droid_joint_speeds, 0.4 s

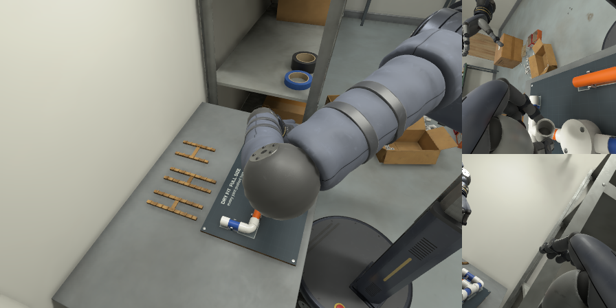R joints -47 39 -19 122 -4 33 13, 258 -102 152, 61 61 -50, 36 35 86, 96, tips 15 -12 123, 21 106 124, 4 106 125, -13 107 122, -28 104 102. L joints 3 80 -42 122 105 -39 -109, 320 246 106, 38 -17 -91, 41 91 0, 11, tips 15 -28 124, 15 -63 126, 7 -45 63, -11 -43 55, -22 -42 50. Torso joints 841. Camera -36 718 700, 54 -41 -73, -61 -79 -1

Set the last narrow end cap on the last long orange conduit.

[0.00, 0.00, 0.00, 0.00, 0.00, 0.00, 0.00, 0.00, 0.000, 0.000, 0.000, 0.000, 0.000, 0.000, 0.000, 0.000, 0.000, 0.000, 0.000, 0.000, 0.000, 0.000, 0.000, -0.21, -0.21, -0.06, -0.13, 0.51, -0.24, -1.78, 1.00, 0.000, 0.000, 0.000, 0.000, 0.000, 0.000, 0.000, 0.000, 0.000, 0.000, 0.000, 0.000, 0.000, 0.000, 0.000, 0.000]
